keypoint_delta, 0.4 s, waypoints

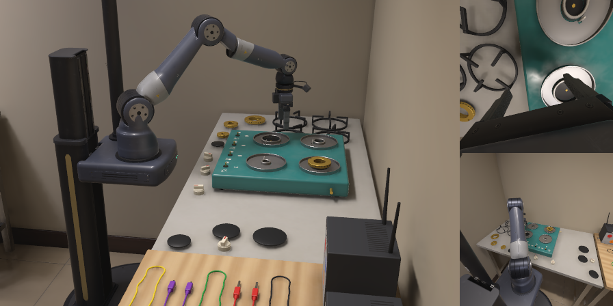R 206 694 1990, 0 100 -1, 8 -1 -100, 109. Base. Camera 1650, 0 38 92, 100 0 0

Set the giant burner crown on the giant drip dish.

R459522637502500502497501501
